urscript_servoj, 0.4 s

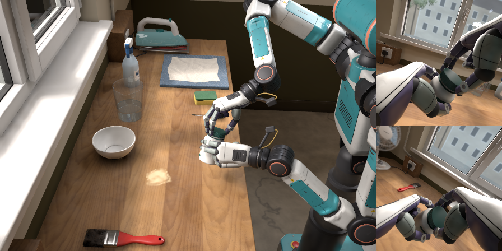R joints 121 20 -118 126 38 -63 120, 488 73 188, 24 24 -94, 94 17 28, 45, tips 2 17 121, 27 74 123, 7 80 124, -8 28 65, -17 31 57. L joints 1 13 -8 134 18 -47 56, 501 83 141, 51 -74 -45, -86 -40 -31, 59, tips 14 -10 123, 25 -83 123, 6 -84 123, -8 -28 64, -17 -31 57. Torso joints 355. Camera 585 1006 897, 0 -80 -59, -100 -2 3
servoj([2.1125, 0.3487, -2.0637, 2.1970, 0.6696, -1.0960, 2.1013]) # right
rq_move(132) # right
set_thumb([0.002, 0.017, 0.121]) # right
set_index([0.027, 0.074, 0.123]) # right
set_middle([0.007, 0.080, 0.124]) # right
set_ring([-0.008, 0.028, 0.065]) # right
set_little([-0.017, 0.031, 0.057]) # right
servoj([0.0207, 0.2192, -0.1370, 2.3315, 0.3219, -0.8167, 0.9696]) # left
rq_move(95) # left
set_thumb([0.014, -0.010, 0.123]) # left
set_index([0.025, -0.083, 0.123]) # left
set_middle([0.006, -0.084, 0.123]) # left
set_ring([-0.008, -0.028, 0.064]) # left
set_little([-0.017, -0.031, 0.057]) # left
set_torso([0.355])

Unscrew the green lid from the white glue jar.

servoj([2.2170, 0.4604, -2.2620, 2.0905, 0.4338, -0.3181, 1.5358]) # right
rq_move(170) # right
set_thumb([0.019, 0.061, 0.102]) # right
set_index([0.022, 0.049, 0.116]) # right
set_middle([0.006, 0.050, 0.112]) # right
set_ring([-0.008, 0.029, 0.063]) # right
set_little([-0.016, 0.031, 0.057]) # right
servoj([0.0208, 0.2308, -0.1343, 2.3340, 0.3337, -0.8135, 0.9664]) # left
rq_move(136) # left
set_thumb([0.017, -0.058, 0.103]) # left
set_index([0.022, -0.052, 0.118]) # left
set_middle([0.005, -0.059, 0.117]) # left
set_ring([-0.008, -0.029, 0.063]) # left
